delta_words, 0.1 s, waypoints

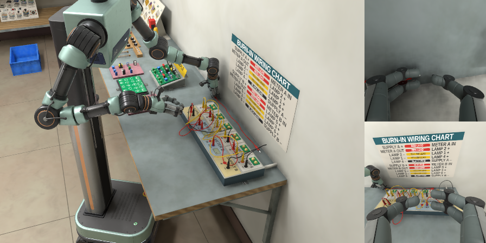R -7 873 1316, 87 32 38, 41 0 -91, 19, tips 0 -19 130, 12 17 131, -12 17 131. L 179 1187 1930, 4 94 34, -37 -30 88, 18, tips 0 18 129, 12 -17 131, -12 -17 130. Base. Camera 1197, 0 59 81, 100 0 0

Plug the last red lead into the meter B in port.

R right 0 tipaway 0 open 1t500500500i500500500m500501500 L left 34 down 3 tipnear 2 tipleft 6 open 2t500501500i500500500m500499501 B500500500
